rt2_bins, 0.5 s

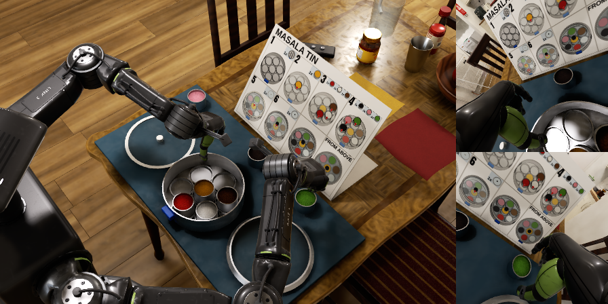R 616 -228 109, 1 0 -100, 100 1 1, 45, tips 15 6 124, 15 88 125, 6 44 74, -10 40 66, -22 39 60. L 524 17 114, -1 1 -100, -92 -39 1, 45, tips 15 -5 125, 15 -88 126, 6 -44 74, -10 -40 66, -21 -40 59. Base. Camera 38 -652 1158, 38 48 -79, 77 -63 0

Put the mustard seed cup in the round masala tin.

0 136 219 121 128 129 128 135 128 128 128 128 128 128 128 128 128 128 128 128 128 128 128 161 209 130 127 128 83 135 128 128 128 128 128 128 128 128 128 128 128 128 128 128 128 128 128 128
